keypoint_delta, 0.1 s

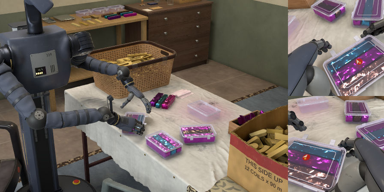R -68 997 1760, 11 79 60, 99 -5 -12, 96, tips 16 -10 123, 21 113 120, 4 109 124, -12 105 122, -28 104 102. L -50 965 1893, -15 93 -35, -95 -4 32, 96, tips 15 29 113, 21 -122 113, 4 -123 115, -13 -123 111, -29 -119 90. Camera 1035, 0 42 91, 100 0 0

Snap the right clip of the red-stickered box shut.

R500501500505499500494499501t499509501i499491503m500491501r500500500l499500500 L500504500t500500500i500499500m500500501r500500500l500500501
